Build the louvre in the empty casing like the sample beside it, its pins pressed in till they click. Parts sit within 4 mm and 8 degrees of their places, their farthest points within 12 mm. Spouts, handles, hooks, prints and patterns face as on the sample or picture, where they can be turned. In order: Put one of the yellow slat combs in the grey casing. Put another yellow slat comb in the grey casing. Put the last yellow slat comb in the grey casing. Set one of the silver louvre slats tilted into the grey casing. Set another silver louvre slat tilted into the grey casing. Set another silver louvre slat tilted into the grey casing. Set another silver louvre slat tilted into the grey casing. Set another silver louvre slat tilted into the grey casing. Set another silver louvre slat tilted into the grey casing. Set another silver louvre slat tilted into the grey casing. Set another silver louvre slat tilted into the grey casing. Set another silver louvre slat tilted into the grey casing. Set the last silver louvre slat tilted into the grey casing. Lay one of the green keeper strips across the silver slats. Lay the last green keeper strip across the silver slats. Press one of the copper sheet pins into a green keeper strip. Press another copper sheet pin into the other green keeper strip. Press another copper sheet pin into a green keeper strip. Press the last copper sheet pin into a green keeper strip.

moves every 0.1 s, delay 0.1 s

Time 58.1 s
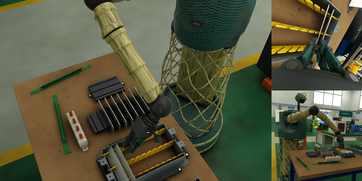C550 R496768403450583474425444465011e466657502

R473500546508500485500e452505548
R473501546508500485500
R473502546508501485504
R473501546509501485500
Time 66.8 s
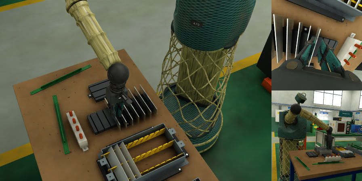C550 R480769447493600495410491457018e432659543

R491508516503500494500
R497505507
hold
hold
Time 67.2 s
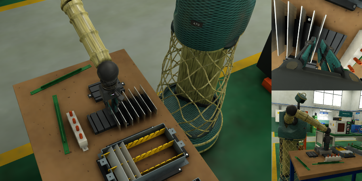C550 R476771454501600498410500457018e427664553

hold
hold
R500500499
hold
hold
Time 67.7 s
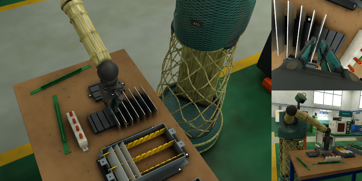C550 R476771454500600498410500457018e427663553

hold
R501505500
R501511500
R501513500501500500500
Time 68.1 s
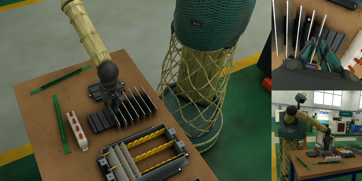C550 R476773454500600498410500457018e427664552

R501511500
R501506500
hold
hold
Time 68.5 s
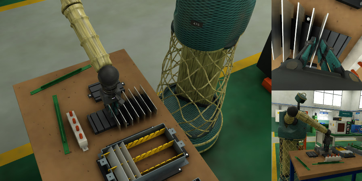C550 R476777453500600499410500457018e428666550

R500499500500500500482
R500500500
hold
hold
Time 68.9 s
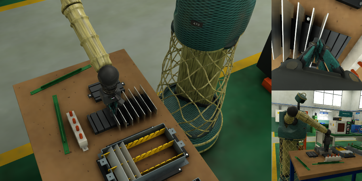C550 R476777453500600499410500457002e428666550

R501497500
R501491500
R500482500
R500473500
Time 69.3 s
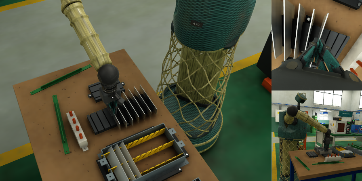C550 R476774453500600499410500457002e428665551

R506470493499500503500
R516472480497500507500
R525481468496500511500e522481464
R530492461494500514500
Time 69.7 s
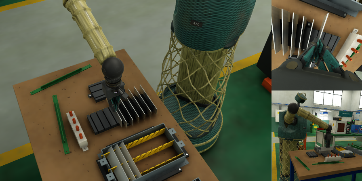C550 R480762448494600496410493457002e430658549

R532500460494500515500
R532502460493500514500
R532502459493500514500
R533503459493500515500
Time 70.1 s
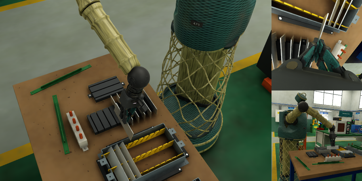C550 R494762431473595488414470459002e445651527

R533503459493500515500
R533503459493500515500e551502452
R531503460493500514500
R528504462494500513500
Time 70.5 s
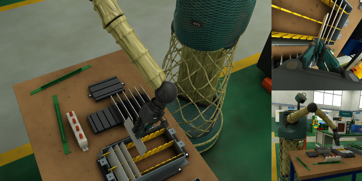C550 R508763413453586480423448463002e466650505

R521505469495500511500
R512506479496500507500
R504505489497500504500
hold
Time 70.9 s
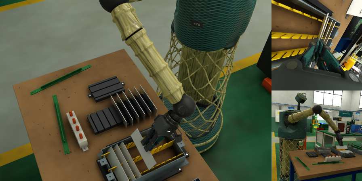C550 R516765401441577475430436467002e484653491

hold
R500500500
hold
R499501499
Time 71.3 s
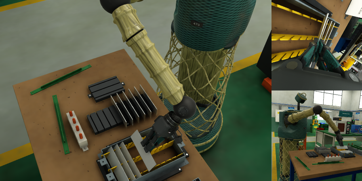C550 R516766400441576474431435468002e485654490

R498503499501499500500
R497505498
R496506497
R494508497498499499500
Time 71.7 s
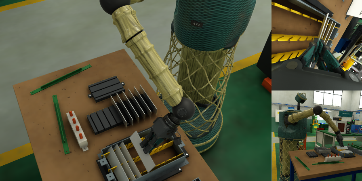C550 R514768399441576475431436467002e485655490

R491512497497498499500
R488514497498498499500
R488514495
R490513495
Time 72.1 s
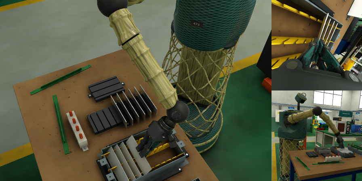C550 R510773398442577471431436467002e482658490

R492512496
R494508497
R497503499
hold
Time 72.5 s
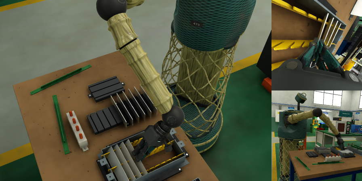C550 R506777396442576471431435467002e481662490

hold
hold
R500500500500500500510
R500500500500500500503
R503497501
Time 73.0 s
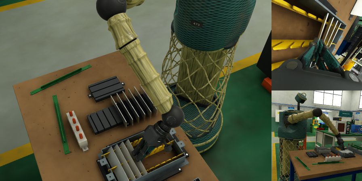C550 R506777396442576471431435467007e481662490

R508490504
R510482512501500498500
R509476524502500495500
R500480536504500491503
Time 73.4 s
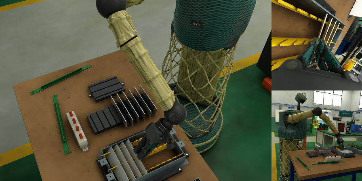C550 R509773398443577471430436467008e481658491

R487488543507500488500
R478496547508501486504
R475500548508501485500
R475501547508500485500e448505549
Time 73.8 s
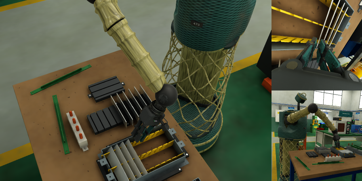C550 R505768416457587478421451462012e465651505

R475501547508500484500
R474501547508501484504
R474501547508501485500
R476502545508500486500
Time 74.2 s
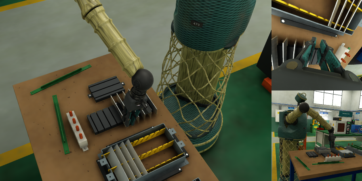C550 R495768436478597488413475458016e444654527

R478503542508500487500
R481506534507500489500
R488508522504500492500
R494508511502500496500
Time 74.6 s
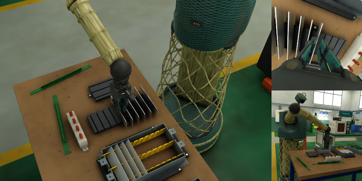C550 R485769454497600497410496457016e431659548

R498504504
hold
hold
R500505501
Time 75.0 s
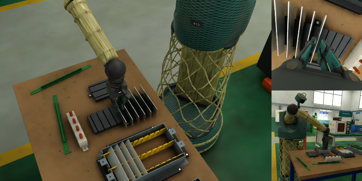C550 R483771457500600499410500456016e429661551

R500511501501501500500
R501513500
R501511500e499508497
hold
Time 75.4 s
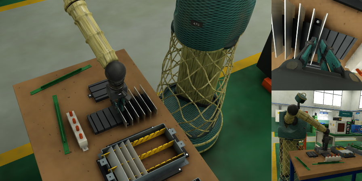C550 R483775457500600500410500457016e429662549

R500501500
hold
R501500500500500500484
hold
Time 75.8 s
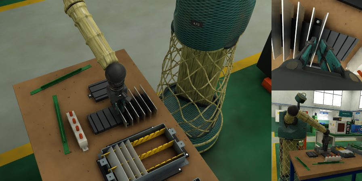C550 R483776457500600500410500457016e429664549

R500500500
hold
R501497500
R501491500
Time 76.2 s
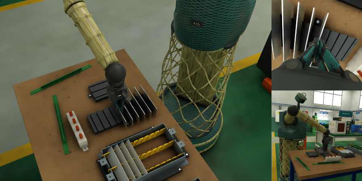C550 R483776457500600500410500457002e429664549

R500482500
R500474500
R506470493499500503500
R515472480497500507500
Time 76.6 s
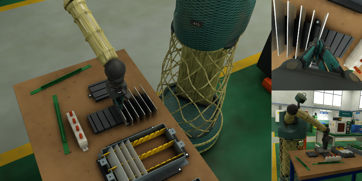C550 R483770457500600500410500457002e428660552

R524480468496500511500
R530492461495500513500
R532499458494499515500e538487445
R531502458493500515500
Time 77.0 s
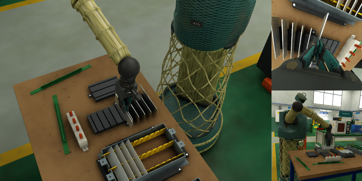C550 R492761445486599494411485458002e439651537

R531502459493500514500
R531502459493500514500
R532502458493500515500
R532502458493500515500
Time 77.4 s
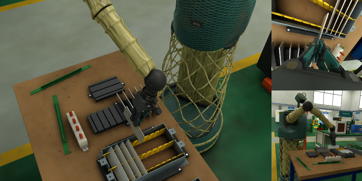C550 R506762427465593486416462460002e458648514

R530503460493500514500
R527504462493499513500
R520505469494499511500
R510507479496500507500
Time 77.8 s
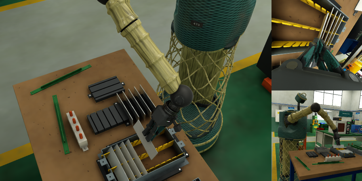C550 R519764409447582478426442465002e481648494

R503506489498500504500
R500503496
hold
hold
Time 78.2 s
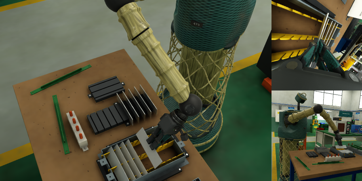C550 R521766403441577475431436467002e489651489

R499502499
R497504498
R495506498
R494507497499500500500
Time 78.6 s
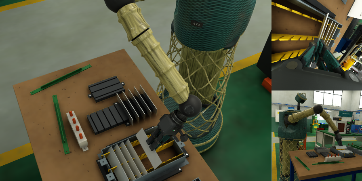C550 R521767403441577475431436467002e489652489

R492510497498499499500
R490512497497498499500
R489514497
R489514496
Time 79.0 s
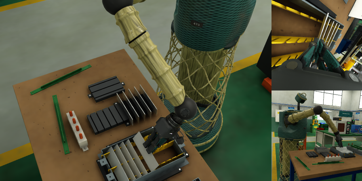C550 R517771401442576472431436467002e487654489

R491512495
R492510496
R495506498
hold
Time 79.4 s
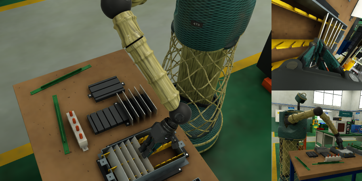C550 R513777399442576472431435468002e486659488

hold
hold
hold
R500500500500500499510
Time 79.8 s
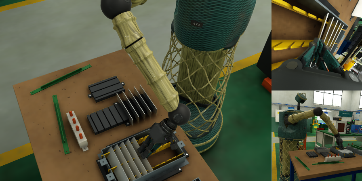C550 R513777399442576471431435468002e486659488

R501500500500500499503
R503496501500500500500
R508490504
R510482512501500498500
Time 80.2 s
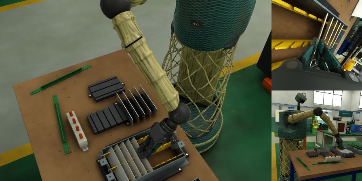C550 R513776400442577472431436467008e485659488

R509477524502500495500e482482516
R500479536504500491503
R488488544507500488500
R479496547508500486504
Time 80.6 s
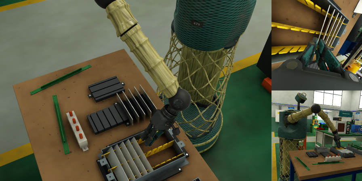C550 R515768412450583475425444465011e478651495

R476500548508501485500
R476500547508501485500
R476500547508500485500
R476500547508500485504
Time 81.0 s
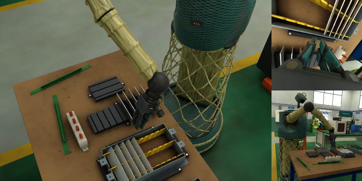C550 R505768432469594485415465460012e457649513

R475501547508500485500
R476502546508501485500e458516555
R478503543507501486500
R483506534506500489500
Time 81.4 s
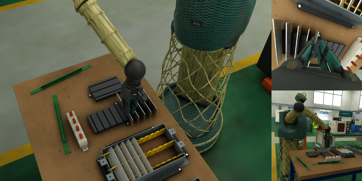C550 R495768452491599495410489457016e438653537

R489508522505500493500
R495507511503500497500
R498503504501500499500
hold
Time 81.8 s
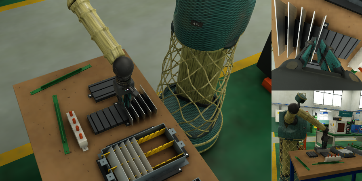C550 R491771461500600500410500457016e430658549

hold
hold
R501506500
R501512500
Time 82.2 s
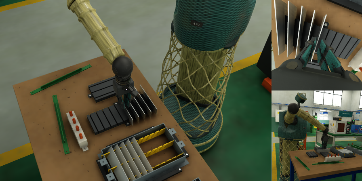C550 R491771461500600500410500457016e430659549

R500513500
R500511500
hold
R501502500
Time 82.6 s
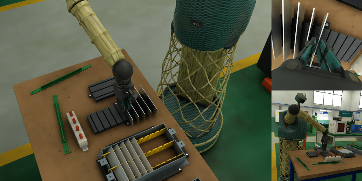C550 R491777461500600500410500457016e430661548

hold
R500500500500500500484
hold
hold
hold
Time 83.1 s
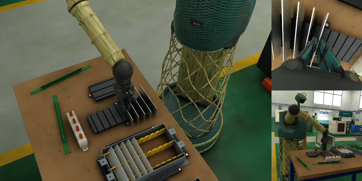C550 R491777461500600500410500457004e430661547

hold
hold
R501496500
R501490500
R500482500
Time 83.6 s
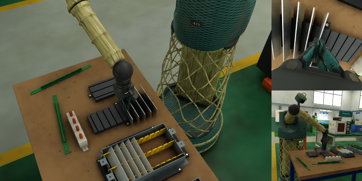C550 R491776461500600500410500457002e430661547

R500475500
R506471493499500502500
R515472480497500507500
R523480468496500511500e525481463
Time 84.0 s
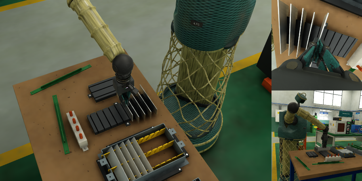C550 R491766460499600499410499457002e431656549

R529492460495500513500e534484450
R530500458494500514500e541485444
R530502458493500515500e546487444
R531502459492500515500
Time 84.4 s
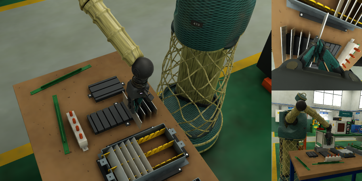C550 R502762444481598492412479458002e445648529

R531503458493500515500
R531502457493500514500
R530503458493500514500
R529503459493500514500
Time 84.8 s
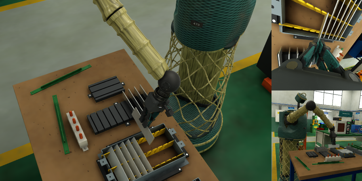C550 R516763426460590483419457462002e467645506

R526504461493500514500
R520504468494500511500
R510506479496500507500
R502506489498500504500
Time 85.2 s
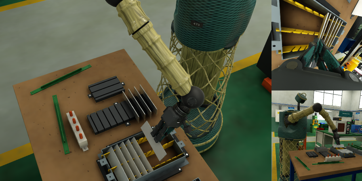C550 R527764409443579476428439467002e490647490

hold
hold
hold
hold
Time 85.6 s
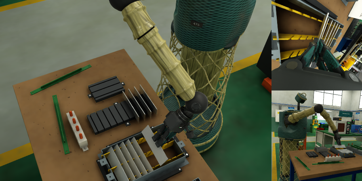C550 R528766406441577475431436468002e493649488

R498502499
R497504498500499500500
R496506497
R495507496
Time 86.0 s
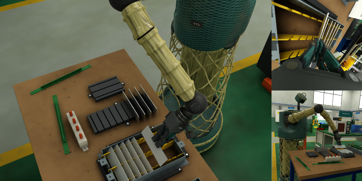C550 R527767406441577475431436467002e493650488

R492510497498499499500
R490513498497498499500
R488515497498498499500
R489514495
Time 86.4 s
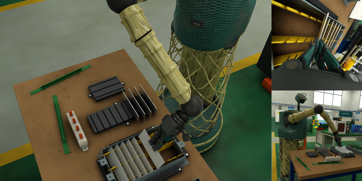C550 R523771404442576472431435468002e491652488

R491512495
R492511496
R495506498
hold
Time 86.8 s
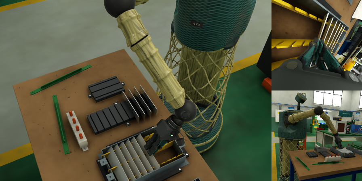C550 R519777402443577471431436467002e489656487

hold
hold
R500500500
R500500500500500500510
R500500500500500500503
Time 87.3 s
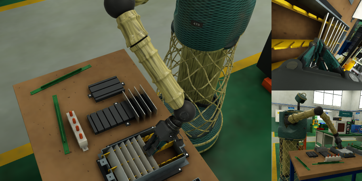C550 R518778402443577471431436467002e489657487

R503496501
R508490504
R510483512501500498500
R509477525503500495500
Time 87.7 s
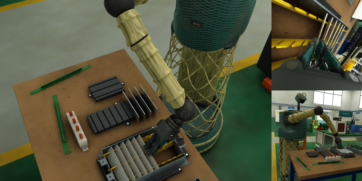C550 R520776403443577471431436467008e489655487

R502479536504500491503
R490488544506501488500e454488533
R480496548508501486500
R476500548508500485500
